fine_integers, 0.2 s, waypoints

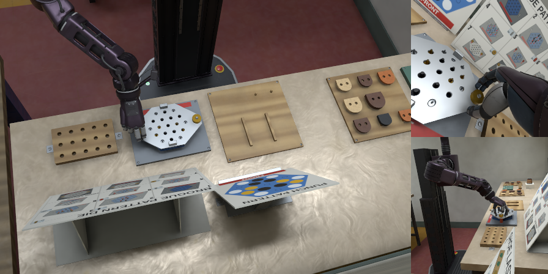R 451 -311 862, 0 0 -100, 100 -7 0, 39, tips 12 14 105, 20 65 105, 6 65 105, -8 34 52, -18 33 48. Base. Camera 964 -362 1908, -38 20 -90, 29 95 9
45131,-31140,86184,-22952,-21429,-84,3864,1222,1360,10464,1995,6461,10537,569,6508,10529,-831,3415,5183,-1795,3343,4754,0,0,0

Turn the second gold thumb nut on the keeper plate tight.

45124,-31149,88135,-22851,-21522,-91,3796,1226,1356,10487,1989,6433,10528,565,6473,10524,-831,3423,5316,-1795,3343,4854,6,15,5
